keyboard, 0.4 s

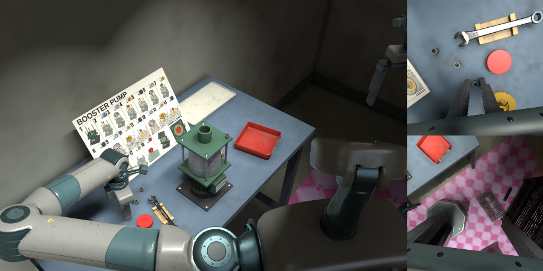R 547 669 854, 0 100 1, 99 0 14, 128. L -264 1074 736, 0 100 0, 49 0 -87, 24. Base. Camera 1088, 0 69 72, 100 0 0

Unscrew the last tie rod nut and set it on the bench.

L> d26 r75 w9 e18
